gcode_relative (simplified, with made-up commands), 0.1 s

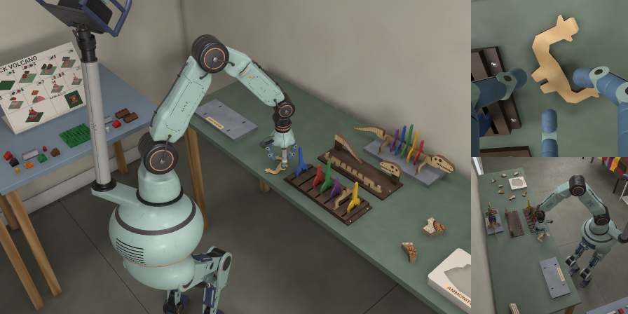R 312 -310 25, 0 0 -100, 87 50 0, 52, tips 0 -34 146, 30 18 147, -29 17 147. Base. Camera -1076 -886 1282, 67 38 -64, 45 -89 -5

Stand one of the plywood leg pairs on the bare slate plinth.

G91 G1 X-0.3 Y0.3 Z-6.0 A0.0 B0.0 C-0.2 S52.2
